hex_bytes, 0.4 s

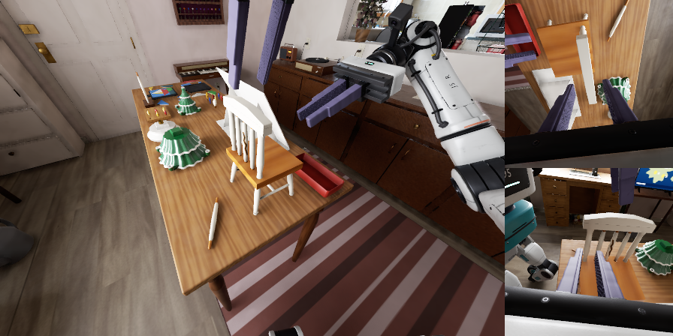R 120 160 344, -82 45 -34, -38 -1 92, 23. L -6 83 341, -18 94 29, -85 0 -52, 50. Base. Head -8 42. Camera 441, 0 67 74, 100 0 0

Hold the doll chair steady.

686AA7B3C966793758D218037FA8058008008009B4800800800800800
